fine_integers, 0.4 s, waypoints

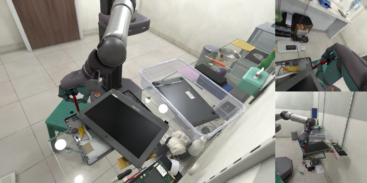R 509 -563 92, -2 -5 -100, -69 -73 5, 1, tips 18 34 107, 19 55 108, 7 45 63, -11 44 56, -22 42 51. Camera 878 -664 503, -48 53 -70, 65 75 12
50913,-56299,9161,28713,-11415,-29,63,1849,3447,10677,1900,5487,10782,670,4532,6296,-1059,4357,5595,-2212,4217,5132

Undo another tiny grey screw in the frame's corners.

50471,-56390,9322,28715,-11410,-30,0,1965,3936,10450,1977,4982,10542,670,4537,6292,-1078,4372,5562,-2167,4216,5136
